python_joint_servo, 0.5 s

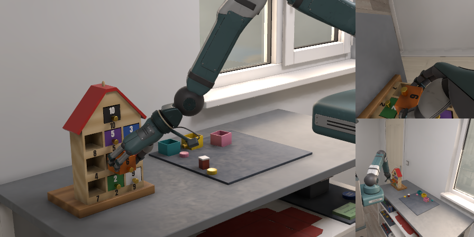R joints -53 51 100 -25 -55, 474 512 134, 65 4 -76, -6 100 1, 47, tips 15 14 124, 21 76 125, 4 76 125. Torso joints 789. Base. Camera -755 1270 638, 77 -58 -26, -61 -79 -3
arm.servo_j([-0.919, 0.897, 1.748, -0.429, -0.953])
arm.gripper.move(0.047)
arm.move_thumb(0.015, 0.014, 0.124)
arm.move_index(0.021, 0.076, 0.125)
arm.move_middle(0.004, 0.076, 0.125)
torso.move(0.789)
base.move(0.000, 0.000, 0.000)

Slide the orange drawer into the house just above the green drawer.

arm.servo_j([-0.904, 0.915, 1.708, -0.407, -0.957])
arm.gripper.move(0.033)
arm.move_thumb(0.016, 0.028, 0.123)
arm.move_index(0.021, 0.067, 0.124)
arm.move_middle(0.004, 0.070, 0.124)
